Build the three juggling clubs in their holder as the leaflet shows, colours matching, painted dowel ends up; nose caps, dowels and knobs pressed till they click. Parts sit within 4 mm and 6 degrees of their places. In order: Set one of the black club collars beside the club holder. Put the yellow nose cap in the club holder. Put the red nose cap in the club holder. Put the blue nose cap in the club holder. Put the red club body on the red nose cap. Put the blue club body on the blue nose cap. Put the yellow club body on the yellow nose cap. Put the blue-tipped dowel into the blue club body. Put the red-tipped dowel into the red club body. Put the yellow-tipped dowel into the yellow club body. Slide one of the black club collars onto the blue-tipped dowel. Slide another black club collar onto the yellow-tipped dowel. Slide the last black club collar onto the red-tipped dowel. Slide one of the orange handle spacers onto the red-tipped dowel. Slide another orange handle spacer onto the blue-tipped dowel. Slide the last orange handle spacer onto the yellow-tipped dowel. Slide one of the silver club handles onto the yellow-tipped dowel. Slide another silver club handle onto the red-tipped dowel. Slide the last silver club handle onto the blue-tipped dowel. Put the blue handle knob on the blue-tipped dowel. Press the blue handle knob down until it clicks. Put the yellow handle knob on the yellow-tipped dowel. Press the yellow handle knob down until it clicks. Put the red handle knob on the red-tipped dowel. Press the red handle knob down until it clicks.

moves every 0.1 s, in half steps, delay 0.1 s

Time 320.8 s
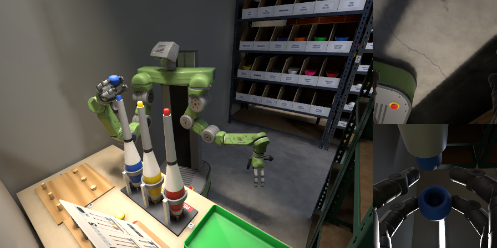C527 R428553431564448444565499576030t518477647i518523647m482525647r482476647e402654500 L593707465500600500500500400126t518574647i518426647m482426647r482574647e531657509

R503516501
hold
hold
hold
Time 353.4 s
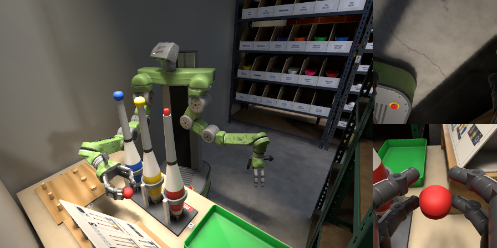C527 R437629377574527439436501423030t518477646i518522646m482526648r482475648e407635486 L593707465500600500500500400126t518574647i518426647m482426647r482574647e531656509

R497394508500504500500m500492498r500507498
R498394510500506500500r500508498
R499394512500508500500r500508497
R501394511500508500500m500491497r500509497
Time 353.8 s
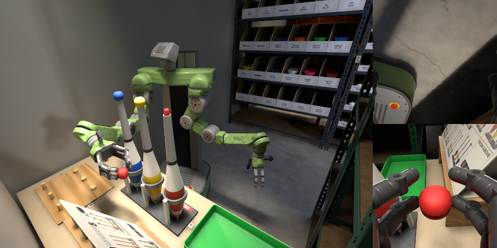C527 R436606379572528436433500425030t518477646i518522646m482526647r482475647e407624485 L593707465500600500500500400126t518574647i518426647m482426647r482574647e531656509

R501394511500510500500
R503394510500510500500m500490497
R505394511498512501500m500490497r500510497
R508396512498512501500
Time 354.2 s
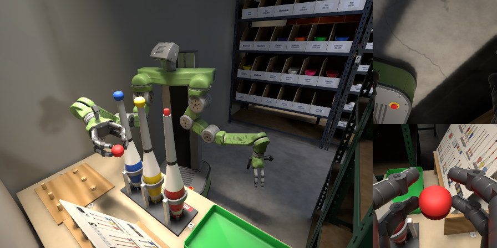C527 R437583380567528431428501430030t518477646i518522646m482525647r482475647e408611483 L593707465500600500500500400126t518574647i518426647m482426647r482574647e531656509

R512394516500512500500m500489497
R518396518500514500500r500511497
R527398523499516498500m500488497
R536406529499520498500r500512497e535454503
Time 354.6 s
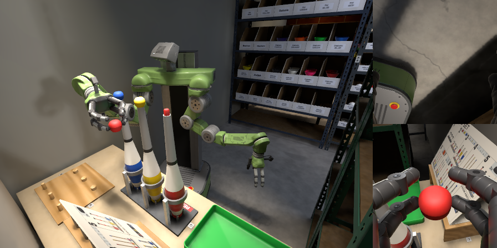C527 R440561383560528425422500438030t518477646i518522646m482525647r482475647e412596484 L593707465500600500500500400126t518574647i518426647m482426647r482574647e531656509

R552426539498524501500
R570444548498526501500m500487497r500513497
R585472552500528500500
R590492552500528500500
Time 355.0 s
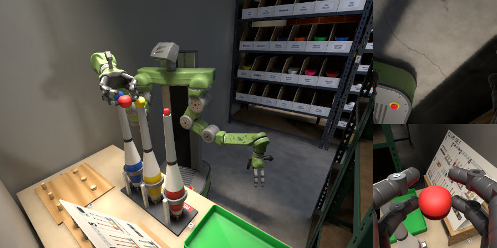C527 R453546391546527415412500452030t518477646i518522646m482525647r482475647e426594487 L593707465500600500500500400126t518574647i518426647m482426647r482574647e531656509

R587508546500524500500m500486496r500514496
R580516541500522500500
R567516532500518500500
R550512525500512500500m500485496r500515496
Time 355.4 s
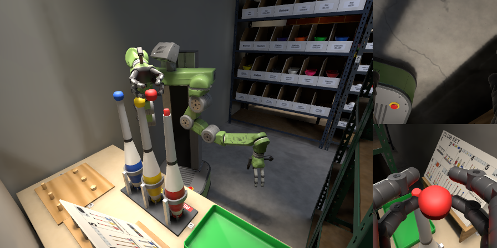C527 R471548400530527409405501469030t518477646i518522646m482525647r482475647e443599493 L593707465500600500500500400126t518574647i518426647m482426647r482574647e531656509

R525506515501506502500
R505502506
Rr500516495
Rm500484495
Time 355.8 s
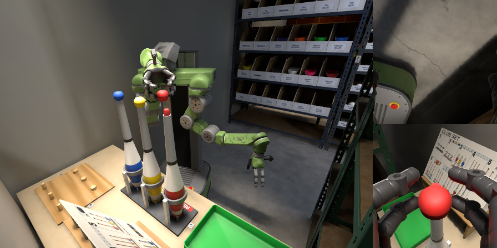C527 R476550402526528408404500473030t518477646i518522646m482525647r482475647e446600494 L593707465500600500500500400126t518574647i518426647m482426647r482574647e531656509

Rr500517495
R502498499
R505498482
R510500466m500483495r500518495
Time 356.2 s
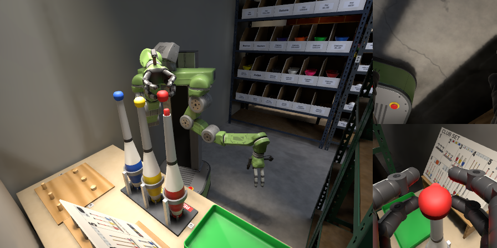C527 R477550400526528408404500473030t518477646i518522646m482525647r482475647e446599493 L593707465500600500500500400126t518574647i518426647m482426647r482574647e531656509

R512500461
R510500462
R507500470r500519494
R505500478m500482494
